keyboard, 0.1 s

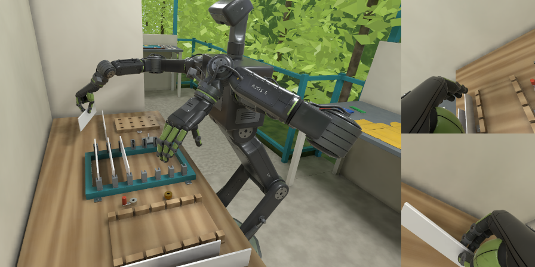R -508 464 1142, 0 100 0, -99 0 -14, 0, tips 15 39 125, 24 54 125, 6 53 126, -10 40 58, -21 40 53. L -30 327 588, 0 100 0, 80 0 60, 96, tips 15 12 123, 21 -106 124, 4 -106 125, -13 -107 122, -28 -104 102. Base. Camera 1434, 3 43 90, 100 -7 0

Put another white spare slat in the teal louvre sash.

R> d11 r9 s10 x1 ring 0 1 -1 little -1 1 -2
